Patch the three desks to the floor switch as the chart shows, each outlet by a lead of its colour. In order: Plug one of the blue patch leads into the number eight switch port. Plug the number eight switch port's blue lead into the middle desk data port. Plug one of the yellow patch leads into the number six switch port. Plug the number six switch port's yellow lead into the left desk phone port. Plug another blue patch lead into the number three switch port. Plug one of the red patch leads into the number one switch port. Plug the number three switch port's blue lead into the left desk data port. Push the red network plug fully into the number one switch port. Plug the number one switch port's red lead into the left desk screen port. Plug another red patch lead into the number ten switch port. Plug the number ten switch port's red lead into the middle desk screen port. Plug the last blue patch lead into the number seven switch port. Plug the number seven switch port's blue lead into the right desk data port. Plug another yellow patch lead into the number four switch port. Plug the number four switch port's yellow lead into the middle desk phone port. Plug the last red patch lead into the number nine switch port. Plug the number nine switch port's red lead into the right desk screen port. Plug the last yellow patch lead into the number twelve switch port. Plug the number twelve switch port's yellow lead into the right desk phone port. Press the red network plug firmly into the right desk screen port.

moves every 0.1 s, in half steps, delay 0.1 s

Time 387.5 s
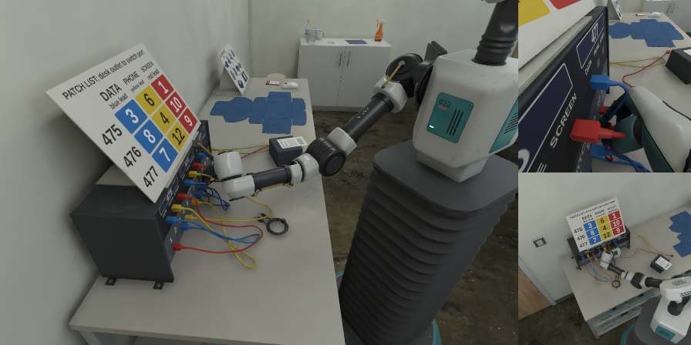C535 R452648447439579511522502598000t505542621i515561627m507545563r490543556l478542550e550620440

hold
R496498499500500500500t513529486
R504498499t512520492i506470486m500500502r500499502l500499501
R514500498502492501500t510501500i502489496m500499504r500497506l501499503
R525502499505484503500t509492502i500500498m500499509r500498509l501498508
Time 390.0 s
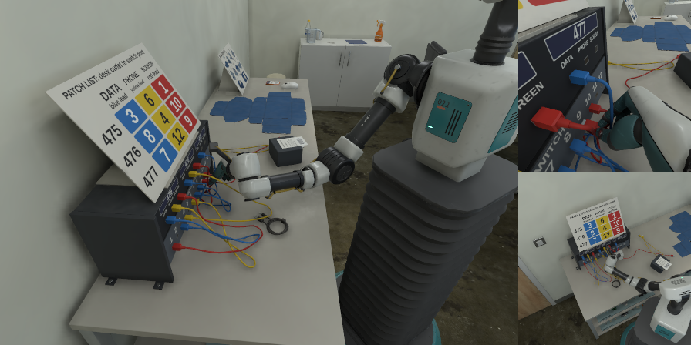C535 R459650447436577505507500600000t514540624i516555626m506544569r490540561l479540555e561631445

Rt504526488m500500497r500500497l500501498
R503498497
Rm500500497r499501498l500501498
R501498498
R497496497
R490496494500502500500m500501498r500501499l500501499
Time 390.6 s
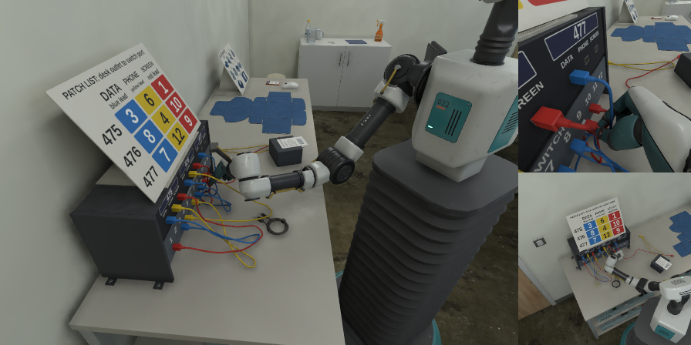C535 R459650447436577505507500600000t514540624i516555626m506544564r490541557l478541552e561632445

R488498495500504500500
R484498494501504502500t504521491i504478490m500501500r500502499
R482498495499506502500t504515495i503484494r500501500l501499501
R479498493m500500502r500500501
R479500493500504500500t505516494i503482493m500499502r500499502
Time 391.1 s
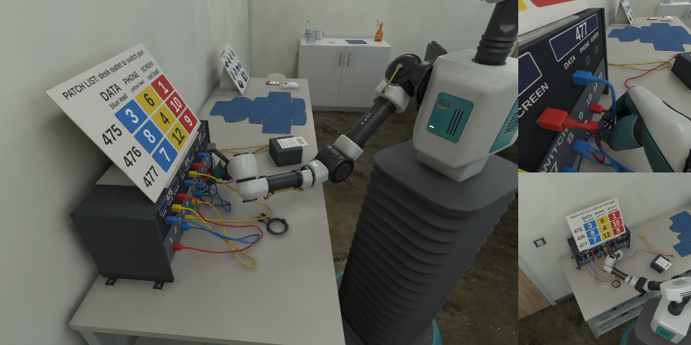C535 R458649447436577508511500599000t512540624i516555626m506545563r490543556l478542551e558629443

R479500493t505517493i503481492l500499501
R480500495t505518493i504479491
R482498495499498502500t505519493i504478491
R483500499t505520492i504477490
Rt506521491i505476489r500501499l500501499
